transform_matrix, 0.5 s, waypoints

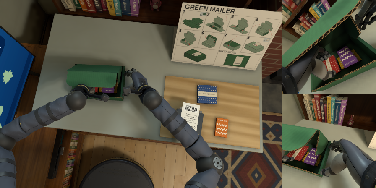R 624 -23 246, -5 57 -82, 100 2 -5, 82, tips 14 -2 124, 21 96 125, 4 96 125, -13 96 121, -28 97 106. L 612 123 230, 7 0 -100, -100 -7 -7, 50, tips 15 -15 124, 21 -79 126, 4 -79 125, -13 -80 122, -27 -81 109. Base. Camera 351 -127 1214, 24 3 -97, 11 -99 0
right matrix: 0.013 0.999 -0.049 0.624 0.820 0.017 0.572 -0.023 0.572 -0.048 -0.819 0.246; gripper: 0.082; thumb: 0.014 -0.002 0.124; index: 0.021 0.096 0.125; middle: 0.004 0.096 0.125; ring: -0.013 0.096 0.121; little: -0.028 0.097 0.106
left matrix: 0.067 -0.995 0.071 0.612 -0.998 -0.067 0.003 0.123 0.001 -0.071 -0.997 0.230; gripper: 0.050; thumb: 0.015 -0.015 0.124; index: 0.021 -0.079 0.126; middle: 0.004 -0.079 0.125; ring: -0.013 -0.080 0.122; little: -0.027 -0.081 0.109
base: 0.000 0.000 0.000

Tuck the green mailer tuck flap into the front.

right matrix: 0.020 0.999 -0.046 0.625 0.820 0.010 0.573 -0.011 0.572 -0.049 -0.819 0.236; middle: 0.004 0.094 0.125; little: -0.027 0.097 0.106
left matrix: 0.067 -0.995 0.069 0.612 -0.998 -0.067 0.003 0.123 0.002 -0.069 -0.998 0.230; thumb: 0.015 -0.014 0.124; little: -0.028 -0.081 0.109
